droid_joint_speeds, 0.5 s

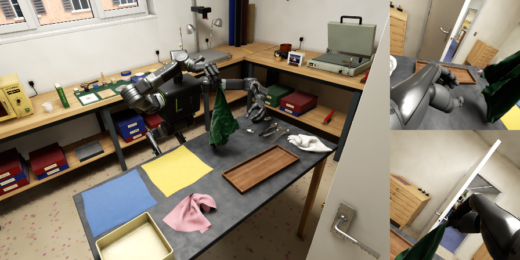R joints 140 34 -80 105 57 -75 67, 540 -65 419, 69 12 -71, 70 12 70, 0, tips 13 44 125, 22 49 125, 5 51 125, -12 48 122, -28 49 109. L joints 86 61 -65 102 112 -34 44, 566 139 157, -5 -90 -43, -99 9 -8, 27, tips 15 -26 124, 21 -67 125, 4 -68 125, -13 -68 122, -28 -69 110. Torso joints 177. Base. Camera 1319 -738 823, -70 46 -54, 59 80 -8

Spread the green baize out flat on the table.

[0.00, 0.00, 0.00, 0.00, 0.00, 0.00, 0.00, 1.00, 0.000, 0.000, 0.000, 0.000, 0.000, 0.000, 0.000, 0.000, 0.000, 0.000, 0.000, 0.000, 0.000, 0.000, 0.000, 0.00, 0.00, 0.00, 0.00, 0.00, 0.00, 0.00, 0.72, 0.000, 0.000, 0.000, 0.000, 0.000, 0.000, 0.000, 0.000, 0.000, 0.000, 0.000, 0.000, 0.000, 0.000, 0.000, 0.000, 0.000, 0.000, 0.000]
